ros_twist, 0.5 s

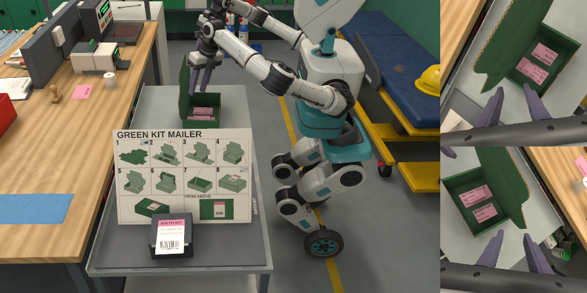R 578 -120 1029, 36 13 -92, 76 -62 21, 45. L 573 139 1006, 27 -5 -96, -73 -67 -17, 45. Base. Camera 442 1328 1691, 3 -78 -63, -100 -3 0

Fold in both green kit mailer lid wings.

right_twist: {linear: {x: 0.082, y: 0.030, z: -0.008}, angular: {x: -0.38, y: 0.22, z: 0.74}}
right_gripper: {position: 0.045}
left_twist: {linear: {x: 0.101, y: 0.073, z: 0.035}, angular: {x: 0.25, y: 0.03, z: -1.05}}
left_gripper: {position: 0.045}
cmd_vel: {linear: {x: 0.000, y: 0.000}, angular: {z: 0.000}}
